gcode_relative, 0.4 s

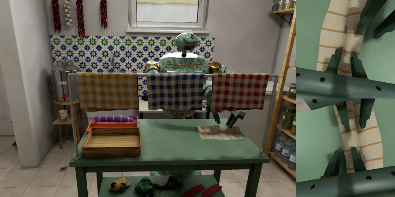R 458 157 76, 0 36 -93, 100 0 0, 27. L 492 221 61, -1 -37 -93, -100 0 1, 25. Base. Camera 1637 -348 596, -95 5 -30, 5 100 2

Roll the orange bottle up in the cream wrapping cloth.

T1 G91 G1 X-1.9 Y0.8 Z-3.3
T2 G91 G1 X0.5 Y-0.1 Z-0.1
